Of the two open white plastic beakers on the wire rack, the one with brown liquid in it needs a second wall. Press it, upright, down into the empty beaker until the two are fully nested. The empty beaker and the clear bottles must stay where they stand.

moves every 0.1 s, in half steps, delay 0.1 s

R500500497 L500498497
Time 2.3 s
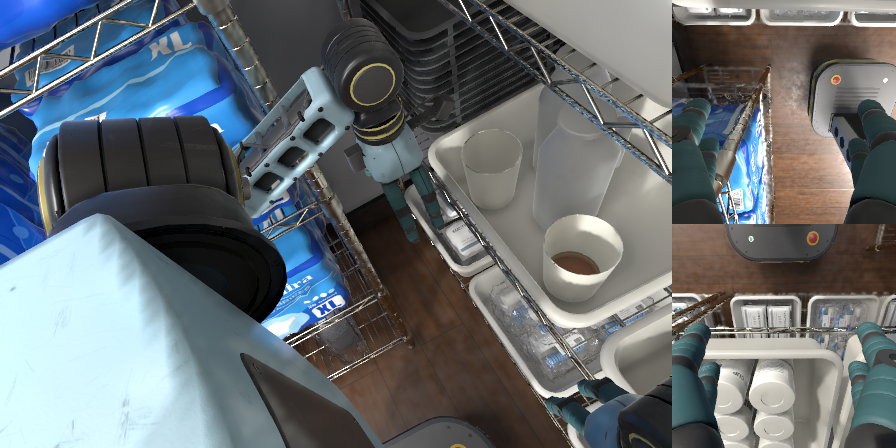C554 R527630255500600500460500592112t519434631i519566631m481566631r481434631e559582186 L484623337500600500540500408112t519566631i519434631m481434631r481566631e418596310

L512504494502500497500e498496506
L530514491505500491500e495490514
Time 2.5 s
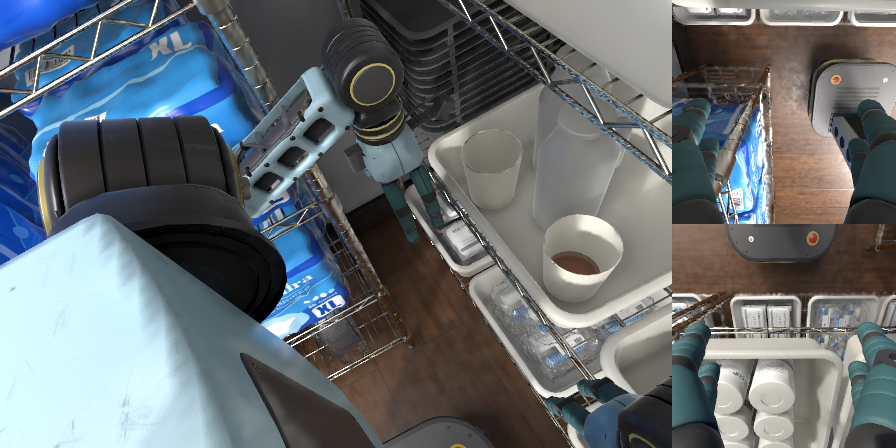C554 R527630255500600500460500592112t519434631i519566631m481566631r481434631e559582186 L484623337500600500540500408112t519566631i519434631m481434631r481566631e418596310

L558528484509498482500e490480523
L582540476512498471500e492486519
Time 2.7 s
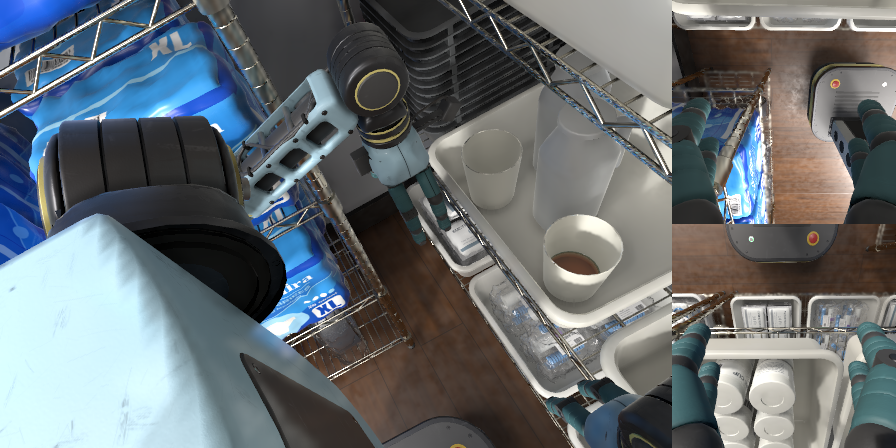C554 R528630255500600500460500592112t519434631i519566631m481566631r481434631e559582186 L487625337503600501540500408112t519566631i519434631m481434631r481566631e418595311

R498498499 L599548468515498464500e499500502
L605550463518498458500e507520475
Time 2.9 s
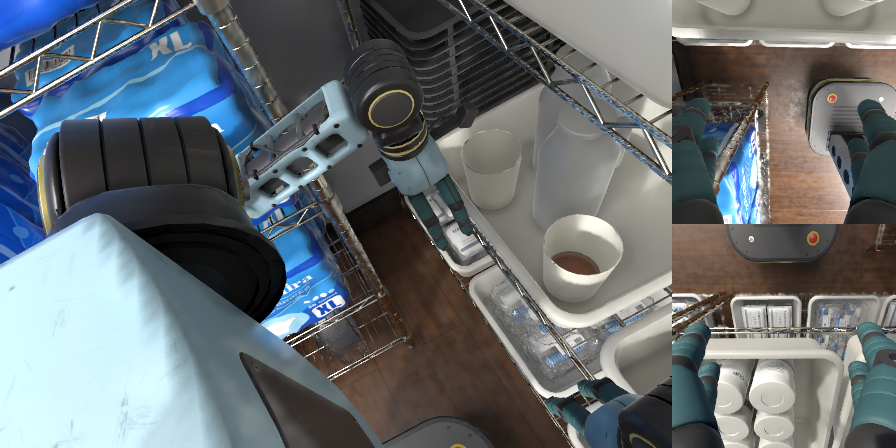C554 R528630255500600500460500592112t519434631i519566631m481566631r481434631e559581186 L494629335510599505541501409112t519566631i519434631m481434631r481566631e417593313

L605548463520498455500e512532451
L605548463521498453500
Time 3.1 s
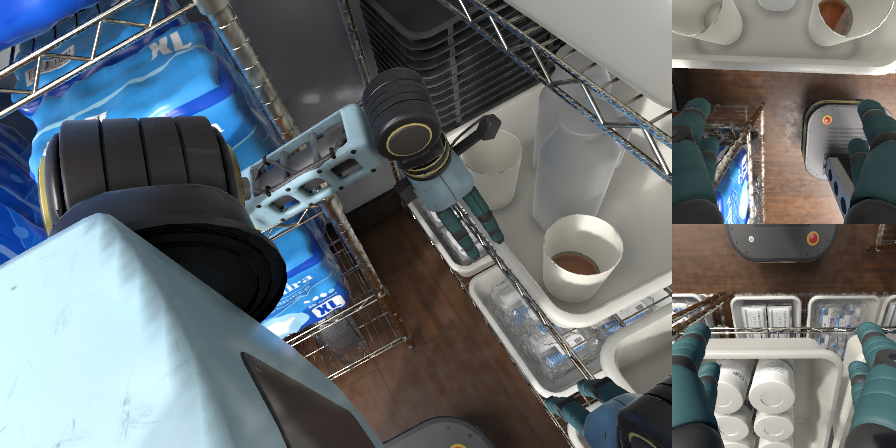C554 R527630255500600500460500592112t519434631i519566631m481566631r481434631e559582186 L503633332521597510541501409112t519566631i519434631m481434631r481566631e418594313

L605548466521498453500
L606550468521500453500
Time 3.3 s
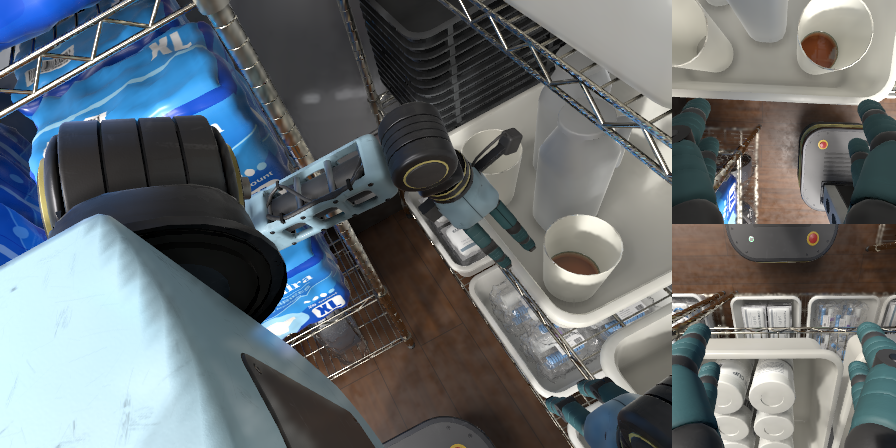C554 R527630255500600500460500592112t519434631i519566631m481566631r481434631e559582186 L512637330533593517542501409112t519566631i519434631m481434631r481566631e419598308

L606554474520500455500
L607558480519498456500
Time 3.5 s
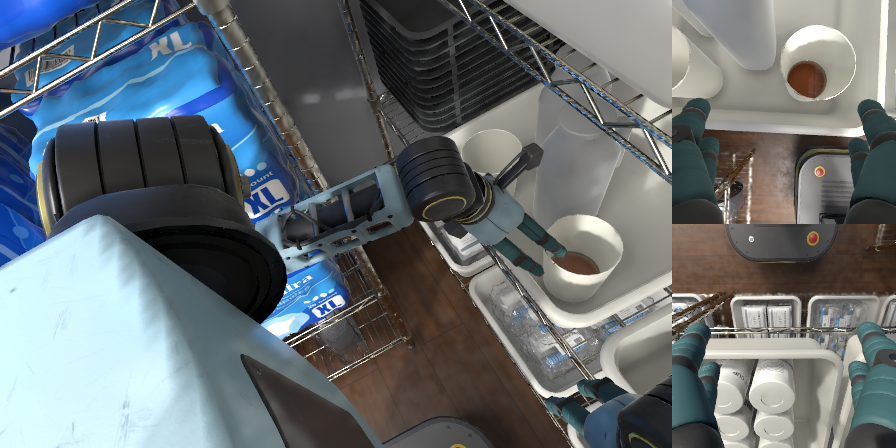C554 R527630255500600500460500592112t519434631i519566631m481566631r481434631e559582186 L522642328545587522543501410112t519566631i519434631m481434631r481566631e421600304

L596554484517500462500
L577544489512500471500
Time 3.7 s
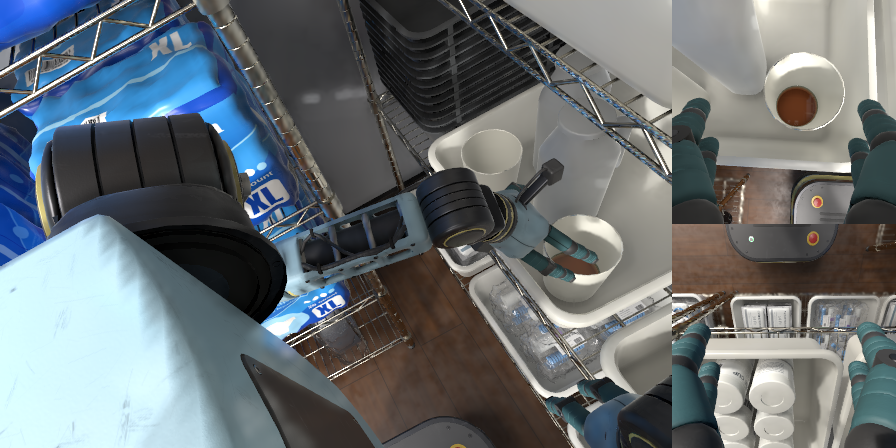C554 R527630255500600500460500592112t519434631i519566631m481566631r481434631e559582186 L531646327554580527544501410112t519566631i519434631m481434631r481566631e425603299

L551530494508500481500
hold
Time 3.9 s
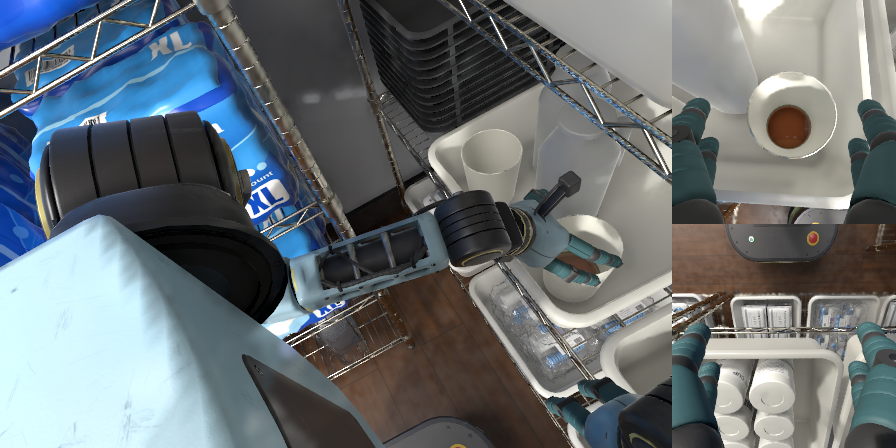C554 R528630255500600500460500592112t519434631i519566631m481566631r481434631e559582186 L537650326560574529544500410112t519566631i519434631m481434631r481566631e428606296

L510504497
hold
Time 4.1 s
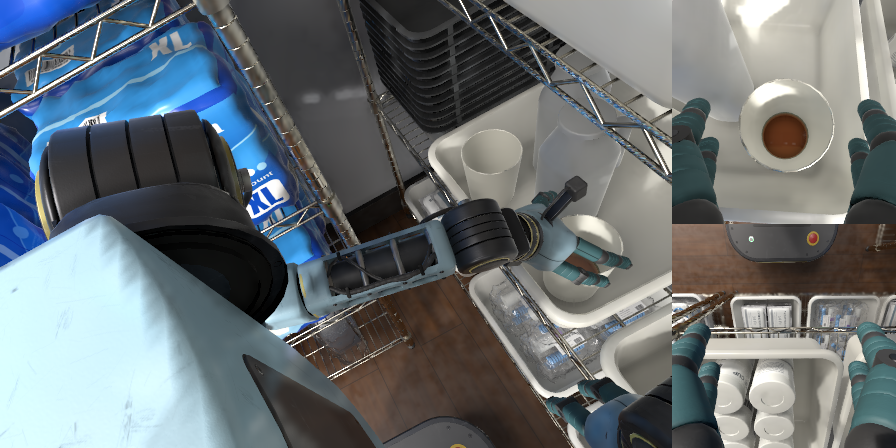C554 R528630255500600500460500592112t519434631i519566631m481566631r481434631e559582186 L539651326562572530544500410112t519566631i519434631m481434631r481566631e430607294

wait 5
L498498499
hold
hold
L506516502
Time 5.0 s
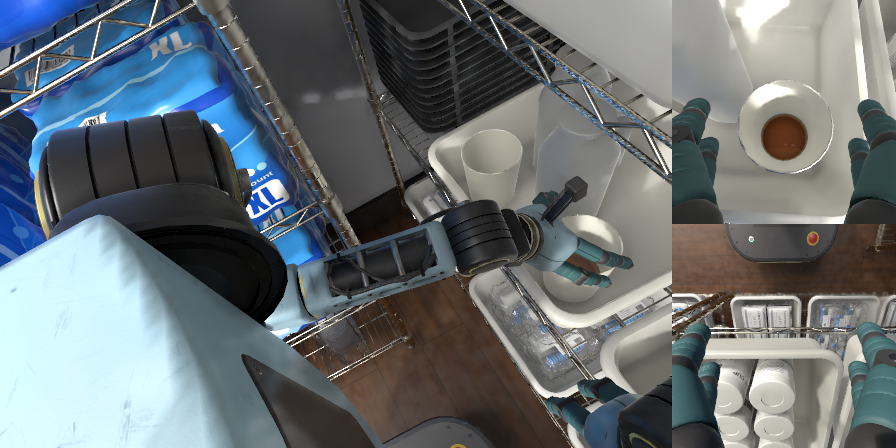C554 R527630255500600500460500592112t519434631i519566631m481566631r481434631e559582186 L540651326562572530544500410112t519566631i519434631m481434631r481566631e430607294

L513532503e518506506
L518548504
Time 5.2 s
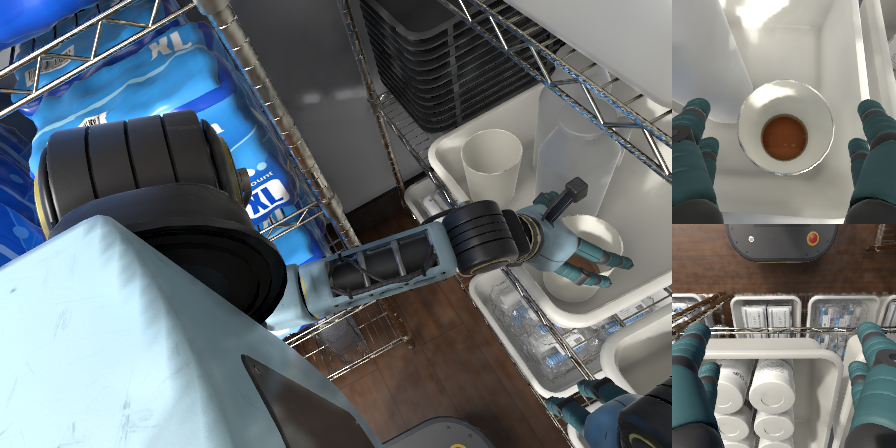C554 R527630255500600500460500592112t519434631i519566631m481566631r481434631e559582186 L540653326562572530544500410112t519566631i519434631m481434631r481566631e431607294

L516554502503502500500
L510554503
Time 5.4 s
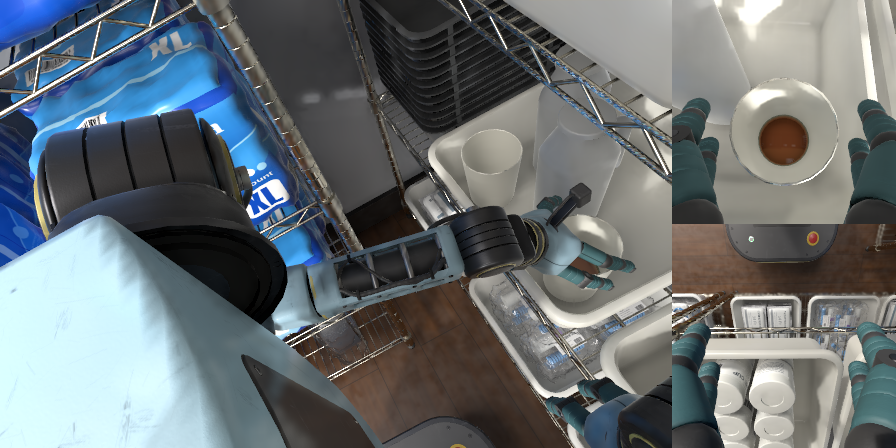C554 R527630255500600500460500592112t519434631i519566631m481566631r481434631e559582186 L542657326562572530544500410112t519566631i519434631m481434631r481566631e432608295

L504548501
L501532498500500500500
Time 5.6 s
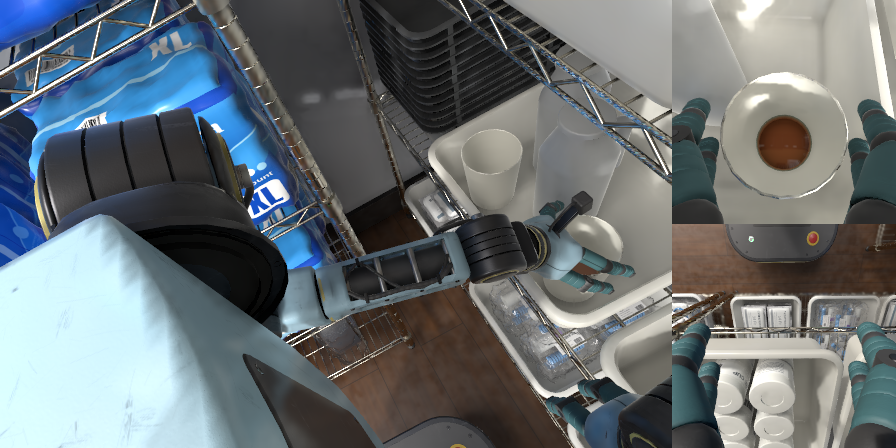C554 R528630255500600500460500592112t519434631i519566631m481566631r481434631e559582186 L543662327563572530543501410112t519566631i519434631m481434631r481566631e434608294

hold
hold
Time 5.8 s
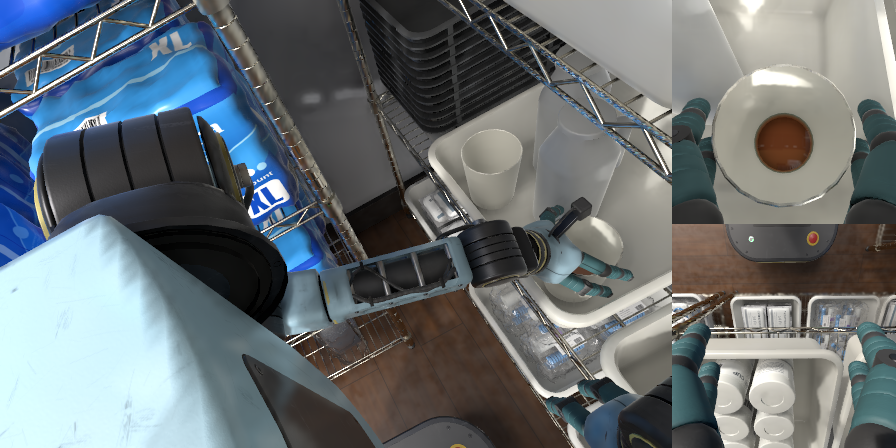C554 R527630255500600500460500592112t519434631i519566631m481566631r481434631e559582186 L543664327563572530543501410112t519566631i519434631m481434631r481566631e435609294

hold
hold
Lt500488500i500512500m500512500r500488500
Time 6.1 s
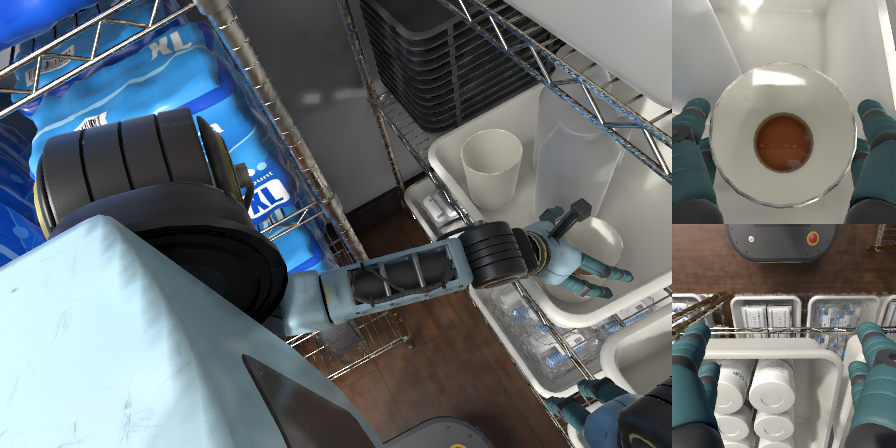C554 R527630255500600500460500592112t519434631i519566631m481566631r481434631e559582186 L543665327563572530543501410112t519566631i519434631m481434631r481566631e436609294

hold
Lt500489500i500511500m500511500r500489500
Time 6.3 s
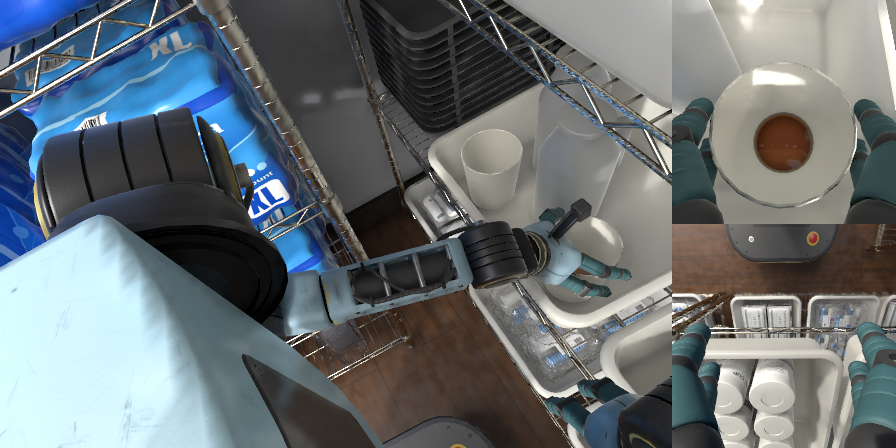C554 R527630255500600500460500592112t519434631i519566631m481566631r481434631e559582186 L543665327563572530543501410104t519559632i519439632m481440632r481560632e436609294

Lt500503500i500496500m500510500r500490500
Lt500498500i500503501m500501500r500499500
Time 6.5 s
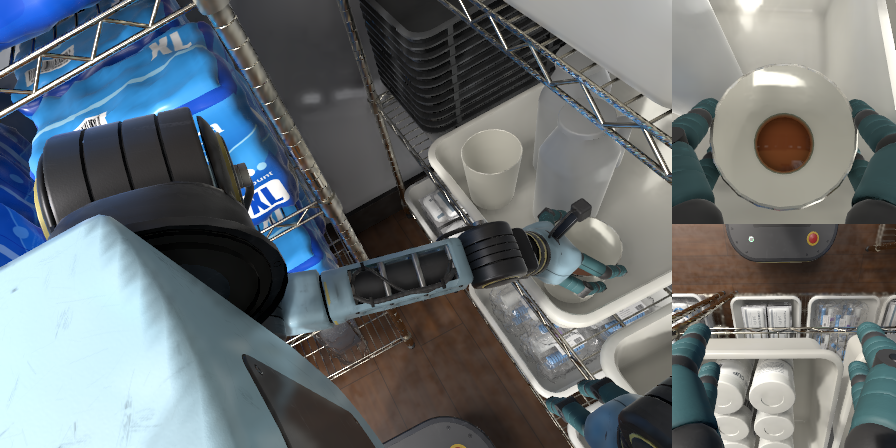C554 R527630255500600500460500592112t519434631i519566631m481566631r481434631e559582186 L543665327563572530543501410097t519556631i519443631m481446631r481554631e436609294

Lt500494501i500511502m500505501r500495501
L500498500t500489501i500517502m500511502r500489502
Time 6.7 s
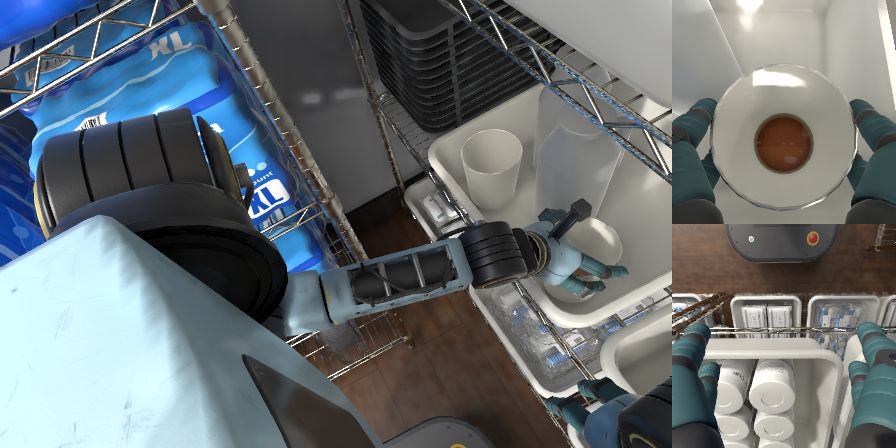C554 R527630255500600500460500592112t519434631i519566631m481566631r481434631e559582186 L543665327563572530543501410099t519556631i519442631m481447631r481553631e436609294

Lm500513502r500487502
L498488499i500513502m500511502
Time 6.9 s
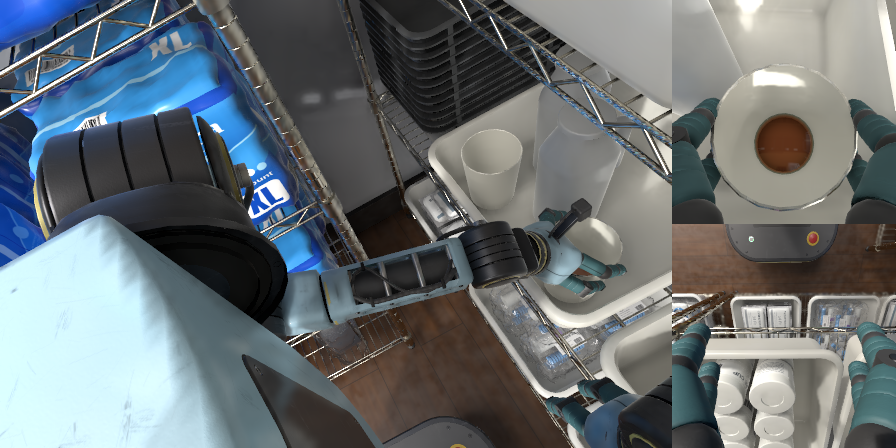C554 R527630255500600500460500592112t519434631i519566631m481566631r481434631e559582186 L543665327562572530543501410094t519554631i519445632m481448632r481552632e436609294

L498468499
L498440499e489494511
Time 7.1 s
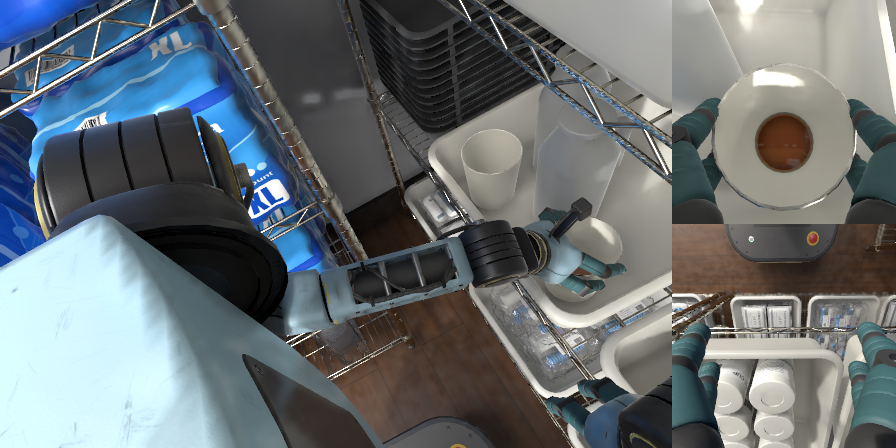C554 R528630255500600500460500592112t519434631i519566631m481566631r481434631e559582186 L543664327562572530543501410092t519553631i519445632m481449632r481552632e436609294

L498414499e485492516
L494394498e485492519
